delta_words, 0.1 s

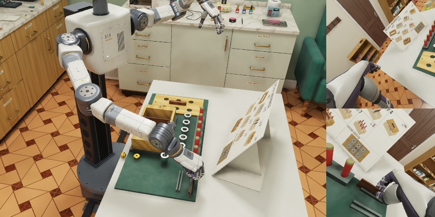R 127 891 814, 8 100 -1, 98 -8 -19, 0, tips 15 39 124, 24 54 126, 6 55 125, -10 40 65, -21 39 59. L 254 617 1590, 0 100 0, -78 0 62, 96, tips 15 12 123, 21 -106 124, 4 -106 125, -13 -107 122, -28 -104 102. Base. Camera 1810, 1 58 81, 100 -2 0

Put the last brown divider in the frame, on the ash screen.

R up 15 close 1t501512495i499494497m500495498r500500497l501501497 L right 0
